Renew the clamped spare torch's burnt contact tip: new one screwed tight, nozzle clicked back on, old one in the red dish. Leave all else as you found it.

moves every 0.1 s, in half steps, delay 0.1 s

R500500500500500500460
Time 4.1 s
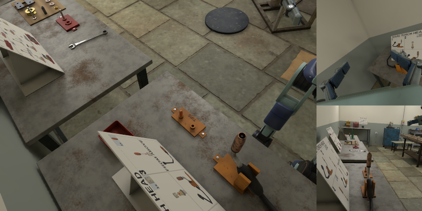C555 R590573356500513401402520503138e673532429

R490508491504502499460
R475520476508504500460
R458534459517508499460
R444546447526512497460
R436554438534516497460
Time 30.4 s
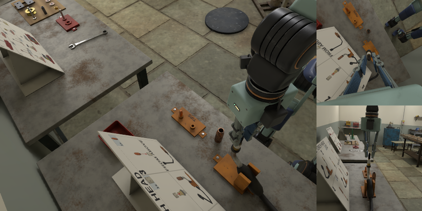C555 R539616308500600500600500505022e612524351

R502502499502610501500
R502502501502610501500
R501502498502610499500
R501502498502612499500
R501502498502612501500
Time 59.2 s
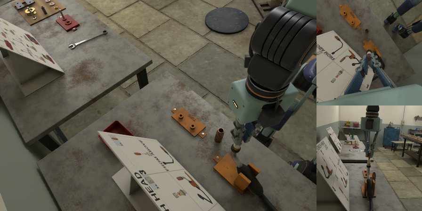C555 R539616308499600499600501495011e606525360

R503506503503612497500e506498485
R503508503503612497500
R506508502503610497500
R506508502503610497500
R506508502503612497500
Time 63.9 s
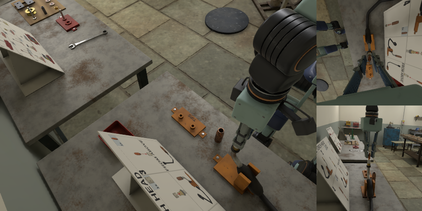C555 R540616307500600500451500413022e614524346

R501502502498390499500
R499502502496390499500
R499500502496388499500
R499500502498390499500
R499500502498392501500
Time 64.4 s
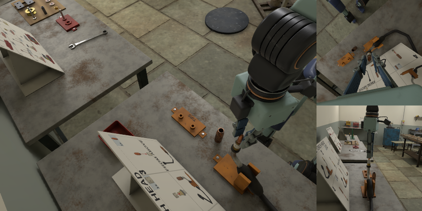C555 R540616308500600500560500420022e612523351

R500500500498392501500
R499500502498392499500
R498500501498390499500
R498500501498390499500
R498500499498390499500
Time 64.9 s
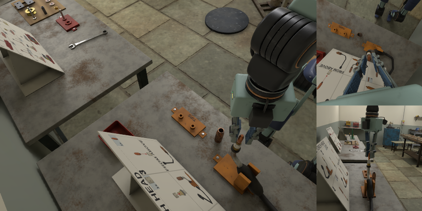C555 R539616308500600500600500500022e609524355

R498500499498390501500
R498500499498390501500
R500498500498390499500e483506524
R499500498498390499500
R496500499496390501500
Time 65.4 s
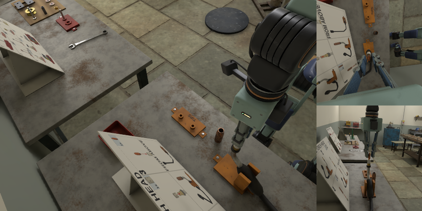C555 R539616308500600500551500586022e605525360

R501500498496388501500
R501500498498390499500
R501500498500398500500
R501500498498414501500
R500500500498440501500
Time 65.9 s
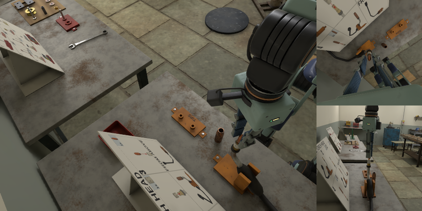C555 R539616307500600500453500588022e602527365

R500500500500472500500
hold
hold
hold
R500500500500502500478
hold
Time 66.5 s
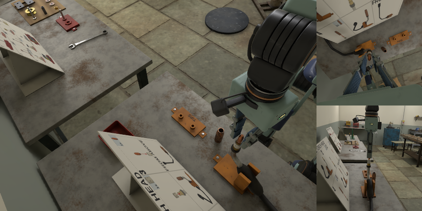C555 R539616307500600500447500585022e601528366

hold
hold
hold
hold
R500500500500516500500
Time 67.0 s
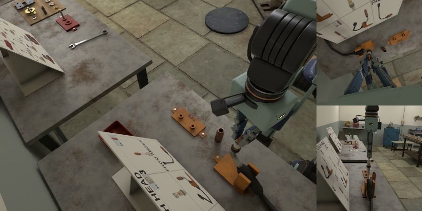C555 R539616307500600500447500585010e601528366

R500500500500544500500
R500500500500574500500
R500500500502596499500
R499500502502606499500
R501500502502608499500
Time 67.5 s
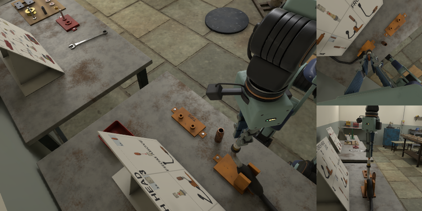C555 R539616307500600499517501599010e604526362

R501500502504608499500
R501502502504610499500
R501502502504610499500
R503502503504610499500
R503502503504612499500
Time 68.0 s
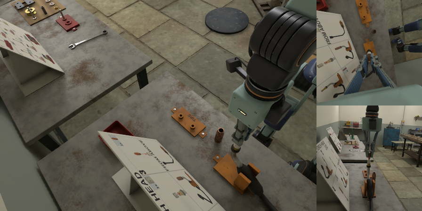C555 R539616308499600499593501536010e609524357

R503502503505610497500
R504502501503608497500
R504502501502610499500
R506502502502610499500
R506502502503612497500e504502487
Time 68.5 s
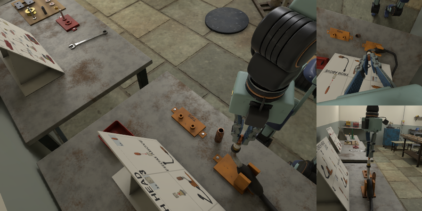C555 R539616308499600499578500438010e612523352

R504502499503610497500
R504502499505608497500
R504504499503610497500
R504504499502610499500
R505504497502610499500
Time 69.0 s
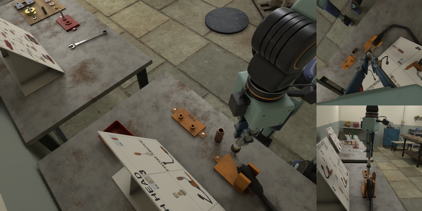C555 R539616307500600499496499400010e614523348

R505504497502612499500
R503504497504610499500
R503504497503608497500
R503504497502608499500
R501504496502610499500
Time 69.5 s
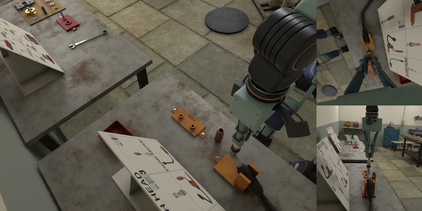C555 R539616307499600499407499463010e616524343

R501504498502610499500
R501504498502610499500e502504484
R501504498502610499500
R501504498502608499500
R501504498502600499500
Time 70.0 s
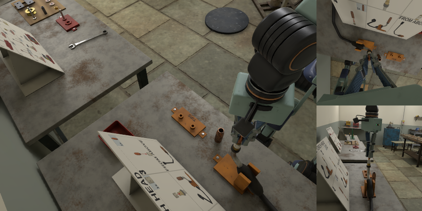C555 R539616307499600499421500562011e618525338

R498504499502586499500
R500504500502560499500
hold
R501504498500506500500
hold
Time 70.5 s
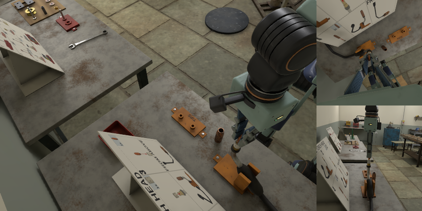C555 R539616307500600500457500590011e619525335

hold
R501504498500498500511
hold
hold
hold
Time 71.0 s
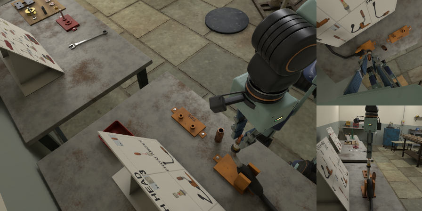C555 R539616307500600500457500590022e619525335

R498500501500482500500
R498500499500454500500
R500500500500426500500
R502500499498404499500
R502500499498394499500
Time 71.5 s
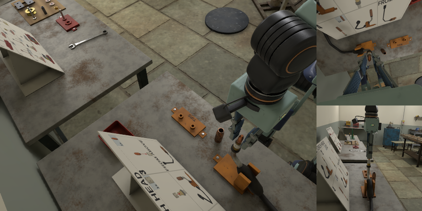C555 R539617307500600500424500565022e618525338

R502500499498390499500
R502500501498388499500
R502498501498390499500
R500498500496388499500
R502500501496388499500
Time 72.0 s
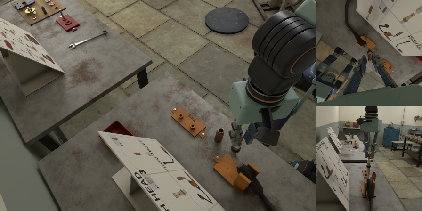C555 R540616307500600500409500458022e616524343

R501502502498390499500
R501500502498390501500
R500500500498390499500
R499500502498390499500
R499500502498390499500
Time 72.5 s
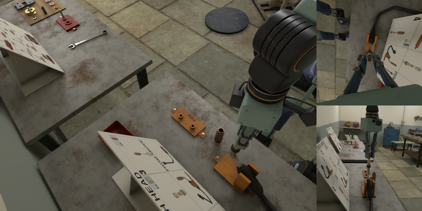C555 R540617307500600500491500400022e614524347

R499498502498390499500
R499500502498390499500
R499500502498392499500e487502523
R499500502496390499500
R498500501496390499500
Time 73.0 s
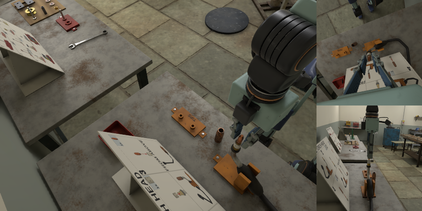C555 R540616308500600500575500434022e611524353

R498500499498390501500
R500500500498390501500
R500500500498392499500
R498500501498390499500
R498500499498390499500
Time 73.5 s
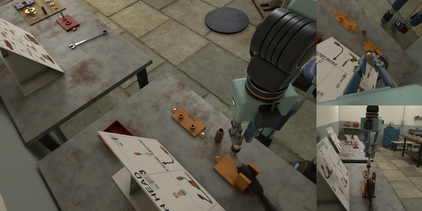C555 R539617308500600500591500541022e608525357

R498498499498390501500
R499500498498390501500
R499500498498390499500
R499500498498390499500
R498500499496392501500
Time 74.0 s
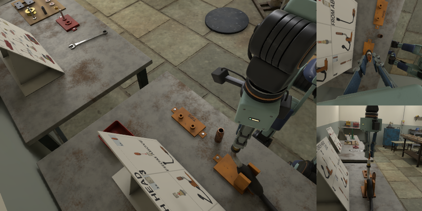C555 R539616307500600500510500599022e604526362

R500500500498398501500
R502500501498412499500
R501500498498442499500
R498500499500474500500
R500500500500494500500
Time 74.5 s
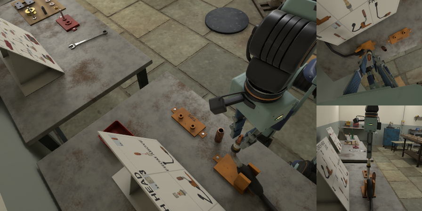C555 R539616307500600500447500585022e601528365

hold
hold
R500500500500502500478
hold
R500500500500500500500
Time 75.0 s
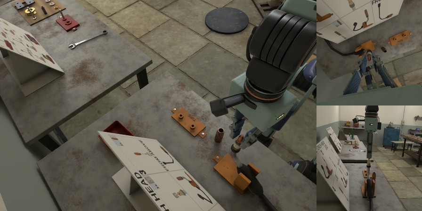C555 R539617307500600500447500585016e601528365

hold
hold
hold
R500500500500516500500
R500500500502546501500
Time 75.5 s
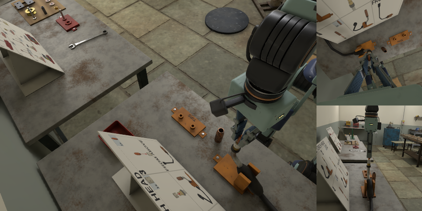C555 R539617307500600500448500586010e602528365

R500500500502574501500
R499500502502594499500
R499500502502604499500
R501500502504610499500
R501500502504612499500
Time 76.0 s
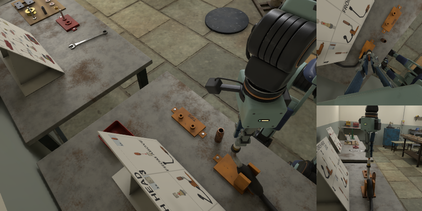C555 R539617308500600499526501596010e605526361

R501502502504610499500e510496486
R501502502504610499500
R502502501504608499500
R502502501504610499500
R504502501502610499500
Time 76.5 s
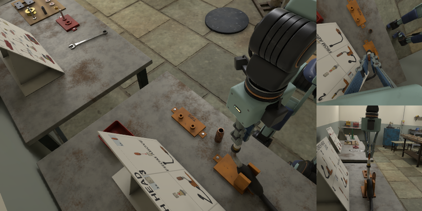C555 R539616308499600500599501516010e609524356

R504502501502612499500
R504502501502610499500
R502502499503608497500
R502502499503610497500
R502502499502610499500
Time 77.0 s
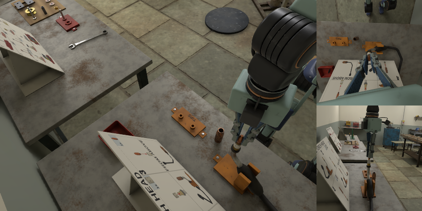C555 R539616308500600500564500423010e612524351

R502502499502610499500
R502504499502610499500
R502504499504610499500
R502504499504610499500
R501504498502610499500
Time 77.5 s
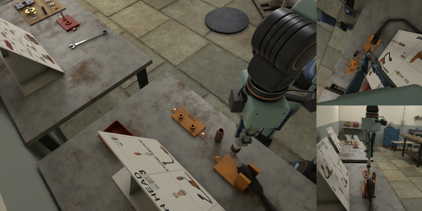C555 R540616307500600500476499403010e614523346

R501504498502612499500e504502487
R501504498504612499500
R501504498504610499500
R501504498502610499500
R498504499502612499500
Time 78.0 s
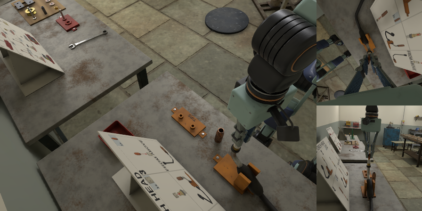C555 R539616307500600500404499472010e616524342

R498504499502612499500
R498504499502610499500
R498504499504608499500
R498504499504602499500
R500504500502586501500
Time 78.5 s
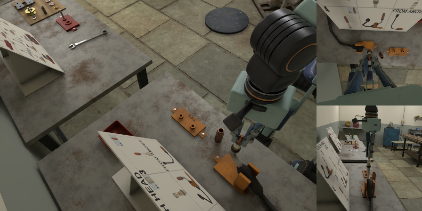C555 R539616307500600500434500575010e618526336

R500504500502558501500
R500504500502526501500
hold
hold
R500504500500498500511
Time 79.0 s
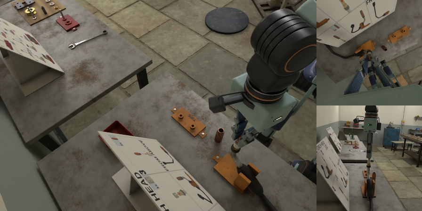C555 R539616307500600500457500590010e619526335

hold
hold
hold
R498500499500494500500
R499500498500470500500
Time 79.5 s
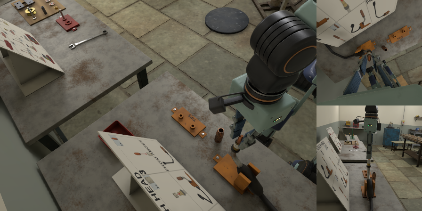C555 R539617307500600500455500589022e619526335

R501500498500440500500
R502498501498414499500
R502498501498396499500
R502500501498390499500
R502500499498390499500
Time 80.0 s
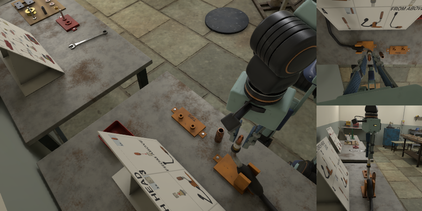C555 R539617307500600500404500529022e617525339

R502500501498390499500
R502500501496390499500
R502500501496390499500
R502500501498392501500e491496524
R502500501498390501500
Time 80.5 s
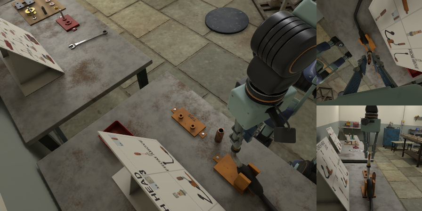C555 R540617307500600500427500432022e615524344

R499500502498390499500
R500500500498390499500
R500500500498390499500
R501500502498390499500
R499500502498390499500
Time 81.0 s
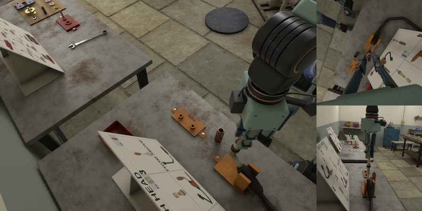C555 R540617307500600500511500401022e613524349

R499500502498390499500
R499500502498390499500
R499500502498390499500
R498500501498392499500
R498500501496390499500
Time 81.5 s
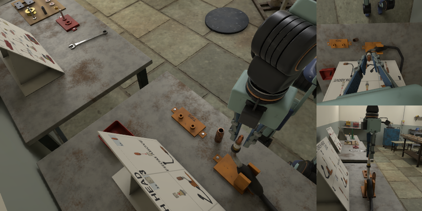C555 R540617308500600500592500460022e610524354

R498500499496390499500
R498500499498392501500
R498500499498388501500
R500498500498390499500
R498498499498392499500
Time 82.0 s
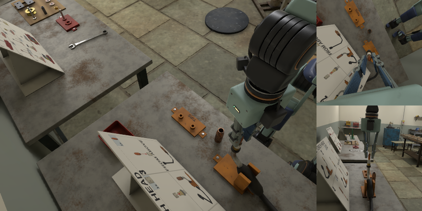C555 R539617308500600500581500559022e607525358

R499500498498390501500
R499500498498390501500e483508524
R501500498498390501500
R498500499498392499500
R501500498498404499500
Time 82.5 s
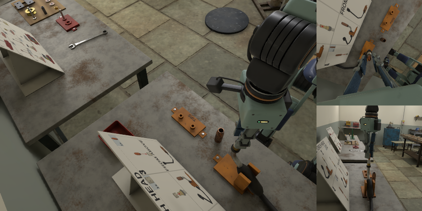C555 R539617307500600500490500599022e602527364

R501500498498426499500
R502500501498458499500
R500500500
hold
hold
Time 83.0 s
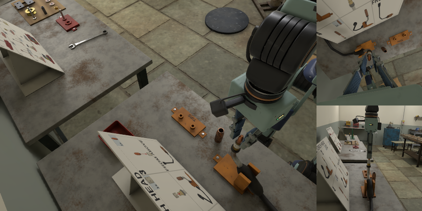C555 R539617307500600500447500585022e601528366

R500500500500500500479
hold
hold
hold
hold
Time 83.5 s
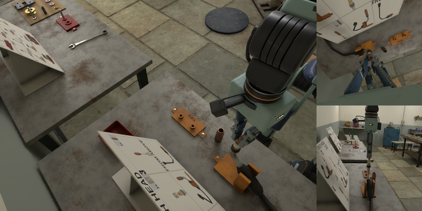C555 R539617307500600500447500585011e601528366

hold
R500500500500506500500
R500500500500530500500
R500500500502560501500
R499500502502586501500
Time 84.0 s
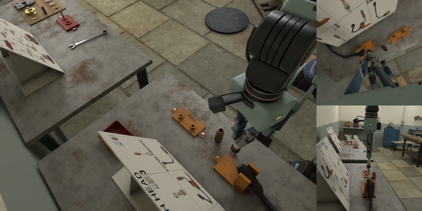C555 R539617307500600500468500595011e602527365

R499502502502602499500
R501502502504608499500
R501502502504610499500
R501502502504610499500
R501502502504608499500
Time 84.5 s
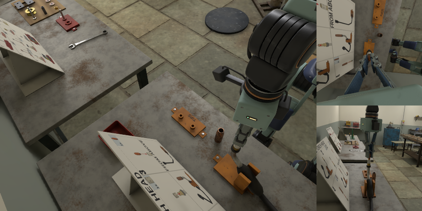C555 R539617308500600499563501577011e606525360

R501502502504610499500
R504502501504610499500
R504502501502612499500
R504502501503608497500
R504504501503610497500
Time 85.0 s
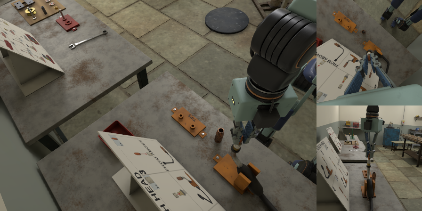C555 R539617308499600499597501475011e610524355

R504504501503610497500
R504504499503610497500
R504504499503612497500
R504504499503610497500
R504504499502610499500e504502487
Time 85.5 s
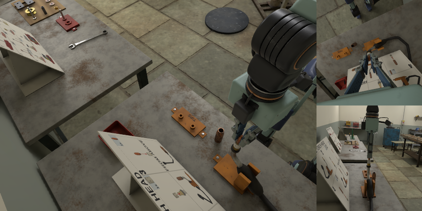C555 R539617308499600499536499407011e613523350

R502504499504610499500
R502504499502608499500
R502504499502610499500
R502504499502612499500
R501504498503610497500
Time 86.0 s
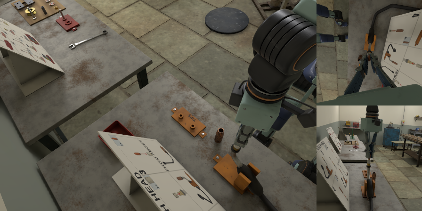C555 R539617307499600499437499422011e615524345

R501504498503608497500
R501504498502610499500
R501504498504610499500
R501504498504610499500
R500504500502610499500
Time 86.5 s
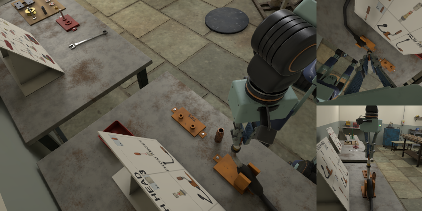C555 R539617307499600499403500524011e617525340

R498504499502610499500
R498504499504606499500
R500504500502596499500e502504486
R500504500502578501500
R500504500500544500500
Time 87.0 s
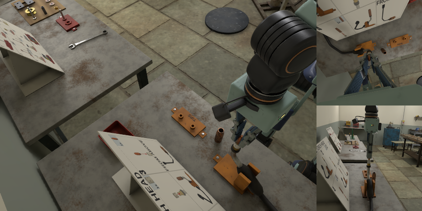C555 R539617307500600500450500587011e619525336

R498504499501516498500
hold
R500504500500500500500
hold
hold
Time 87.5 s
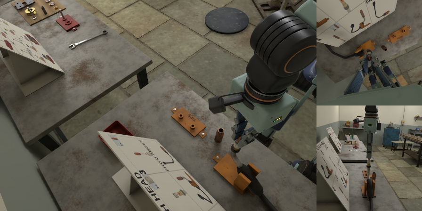C555 R539617307500600500457500590010e619526335

R500506500501514498500e510514465
R498506499500528500500e523526434
R498504499502520501500
hold
R498504499502502501500
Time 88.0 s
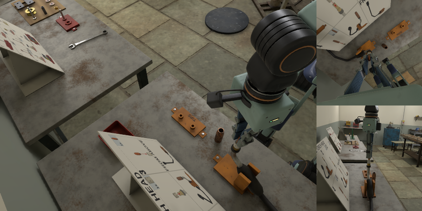C555 R539617307500600499469501595011e622529327

hold
hold
R500504500500498500514
hold
hold
